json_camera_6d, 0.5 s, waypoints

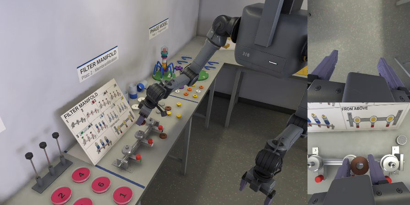R -70 93 1213, -40 68 62, 31 -53 79, 43. L 413 383 938, 0 83 56, -65 -42 63, 94. Base. Camera 904, 0 -83 -56
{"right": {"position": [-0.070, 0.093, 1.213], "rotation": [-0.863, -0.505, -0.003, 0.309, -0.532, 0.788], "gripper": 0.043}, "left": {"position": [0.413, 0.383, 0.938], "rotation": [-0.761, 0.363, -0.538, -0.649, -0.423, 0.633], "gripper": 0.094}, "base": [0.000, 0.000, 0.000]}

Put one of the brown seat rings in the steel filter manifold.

{"right": {"position": [-0.121, 0.160, 1.124], "rotation": [-0.883, -0.460, -0.089, 0.202, -0.544, 0.814], "gripper": 0.031}, "left": {"position": [0.413, 0.383, 0.938], "rotation": [-0.761, 0.364, -0.538, -0.649, -0.423, 0.632], "gripper": 0.094}, "base": [0.000, 0.000, 0.000]}
